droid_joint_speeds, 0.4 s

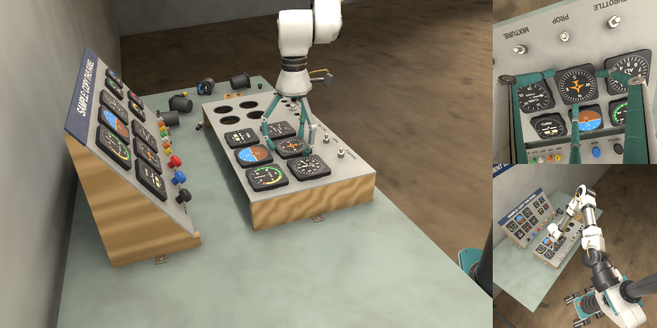R joints 51 115 -108 122 69 -36 24, 134 -616 895, 2 -2 -100, 99 -16 2, 88, tips 0 -51 198, 42 26 198, -44 27 199. Torso joints 510. Base. Camera 988 -411 1392, -79 -31 -53, -32 94 -8

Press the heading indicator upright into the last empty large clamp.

[-0.03, 0.12, 0.13, 0.12, 0.07, -0.09, -0.06, 0.58, 0.000, 0.000, 0.000, 0.000, 0.000, 0.000, 0.000, 0.000, 0.000, 0.001, 0.000, -0.001, 0.000]
